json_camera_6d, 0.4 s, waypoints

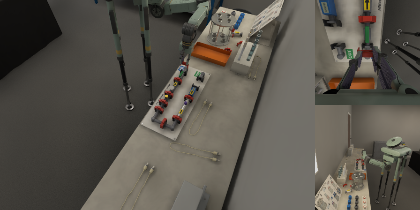R 187 -298 1375, 1 59 81, -88 -39 29, 27. Base. Camera 1080, -1 -59 -81
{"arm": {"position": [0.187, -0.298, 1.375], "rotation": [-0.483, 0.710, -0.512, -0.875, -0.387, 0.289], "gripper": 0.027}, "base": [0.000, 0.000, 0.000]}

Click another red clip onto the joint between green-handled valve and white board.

{"arm": {"position": [0.190, -0.286, 1.402], "rotation": [-0.476, 0.714, -0.514, -0.879, -0.381, 0.286], "gripper": 0.000}, "base": [0.000, 0.000, 0.000]}
